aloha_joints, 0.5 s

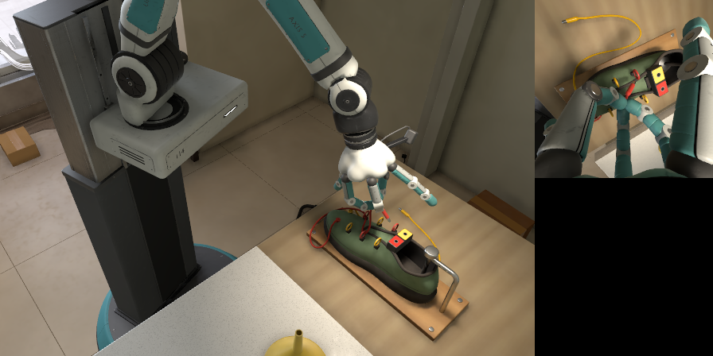R joints -9 15 124 -11 21 112, 571 67 143, 36 -1 -93, -5 -100 0, 0, tips 0 -7 135, 101 -33 139, 7 3 137, -5 5 135, -106 -34 136. Torso joints 736. Base. Camera 730 -590 825, -39 61 -69, 84 54 0
[-0.163, 0.256, 2.159, -0.196, 0.371, 1.952, 0.00, 0.000, -0.007, 0.135, 0.101, -0.033, 0.139, 0.007, 0.003, 0.137, -0.005, 0.005, 0.135, -0.106, -0.034, 0.136, 0.736, 0.000, 0.000, 0.000]

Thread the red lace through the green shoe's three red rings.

[-0.162, 0.307, 2.119, -0.200, 0.360, 1.956, 0.00, 0.000, -0.002, 0.131, 0.101, -0.033, 0.139, 0.000, 0.000, 0.133, -0.001, 0.002, 0.132, -0.106, -0.034, 0.135, 0.736, 0.000, 0.000, 0.000]
